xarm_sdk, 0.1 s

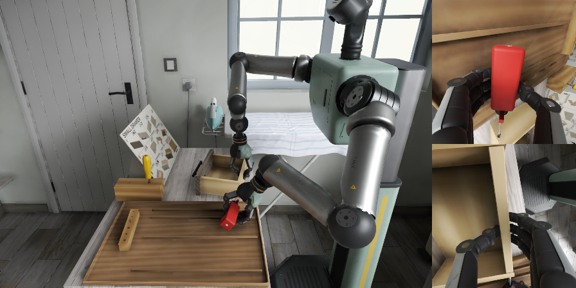R 399 -97 60, -7 1 -100, -97 22 7, 8, tips 0 -12 143, 23 13 146, 0 13 147, -23 14 147. L 451 165 51, 56 -12 -82, 80 -19 57, 35, tips 0 28 145, 23 -25 146, 0 -25 146, -23 -26 146. Base. Camera 483 1022 725, 2 -91 -42, -100 -2 -2
right.set_servo_cartesian([398.5, -96.9, 60.2, 176.0, -0.1, -102.7])
right.set_gripper_position(54)
right.move_thumb(0.0, -12.4, 143.1)
right.move_index(23.0, 13.1, 146.1)
right.move_middle(0.0, 13.4, 146.7)
right.move_ring(-23.0, 13.9, 146.5)
left.set_servo_cartesian([451.4, 164.7, 50.8, 145.3, -0.3, 77.1])
left.set_gripper_position(239)
left.move_thumb(0.0, 27.8, 144.7)
left.move_index(23.0, -25.1, 146.4)
left.move_middle(0.0, -25.3, 146.4)
left.move_ring(-23.0, -25.6, 146.4)
base.move(0.0, 0.0, 0.0)

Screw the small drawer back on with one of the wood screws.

right.set_servo_cartesian([399.5, -97.4, 53.6, 176.3, -0.2, -102.8])
right.set_gripper_position(0)
right.move_thumb(0.0, 18.4, 124.3)
right.move_index(23.0, -6.0, 137.8)
right.move_middle(0.0, -7.7, 137.4)
right.move_ring(-23.0, -6.2, 137.9)
left.set_servo_cartesian([453.3, 167.0, 51.0, 145.3, -0.3, 77.1])
left.set_gripper_position(140)
left.move_thumb(0.0, -7.8, 127.9)
left.move_index(23.0, -5.7, 140.3)
left.move_middle(0.0, -6.0, 140.2)
left.move_ring(-23.0, -4.7, 138.8)
